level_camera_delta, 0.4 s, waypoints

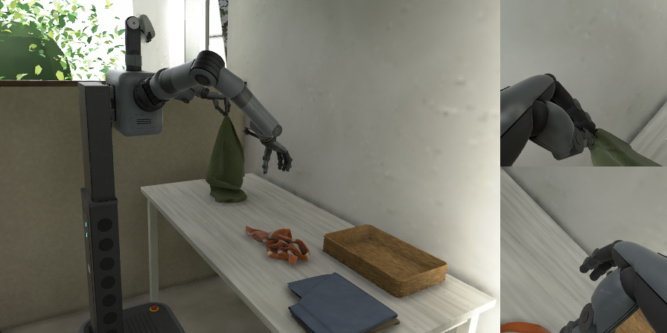R 117 446 1603, -1 100 0, 74 1 67, 79, tips 17 -1 124, 28 94 125, 6 94 125, -17 94 121. L -116 298 2148, 42 91 7, -89 42 -16, 0, tips 15 -35 123, 24 -49 124, 6 -49 125, -13 -48 121. Base. Camera 1548, 1 27 96, 100 -4 0

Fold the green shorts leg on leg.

R500463499500500500501t500499500i500500500m500500500r500500500 L500463500500500500500t507462481i498523488m500512493r500499500 B500500500
